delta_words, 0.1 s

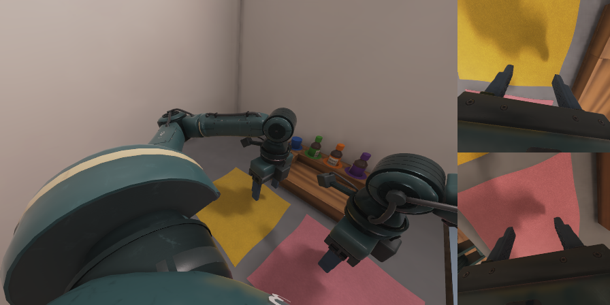R 223 353 138, 0 100 0, 83 0 56, 70. L 110 352 305, -1 100 0, 82 1 57, 70. Base. Camera 422, 0 58 81, 100 0 0

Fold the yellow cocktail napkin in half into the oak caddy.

R right 0 L right 0 tipaway 0 B496511509
